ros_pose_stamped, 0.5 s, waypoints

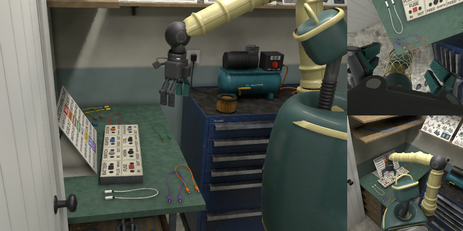R 535 53 377, 0 0 -100, 0 -100 0, 112. Base. Camera 33 1132 813, 39 -84 -38, -90 -44 4
pose: {position: {x: 0.5349, y: 0.0535, z: 0.3769}, orientation: {x: 1.000, y: 0.000, z: 0.000, w: 0.000}}
gripper: {position: 0.1119}
base: {forward: 0.0000, left: 0.0000, turn_left: 0.000}

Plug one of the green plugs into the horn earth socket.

pose: {position: {x: 0.5474, y: 0.0327, z: 0.3654}, orientation: {x: 1.000, y: -0.014, z: 0.001, w: 0.001}}
gripper: {position: 0.0737}
base: {forward: 0.0000, left: 0.0000, turn_left: -0.001}
